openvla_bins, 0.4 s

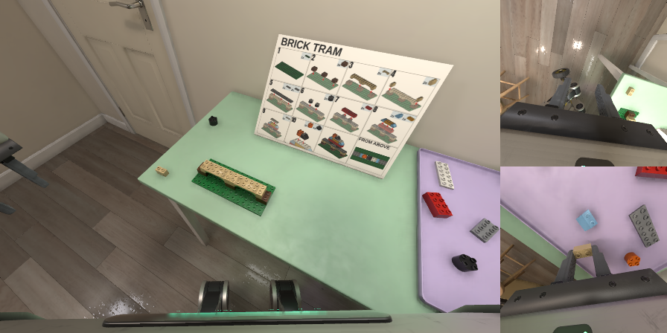R 570 275 278, 1 61 80, 86 -40 30, 30. L -402 48 328, 0 61 80, 40 -73 56, 46. Base. Head -1 53. Camera 460, 0 -61 -80

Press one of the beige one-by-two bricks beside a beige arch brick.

82 76 159 128 117 115 3 128 128 128 128 128 128 107 128 128 128 128 128
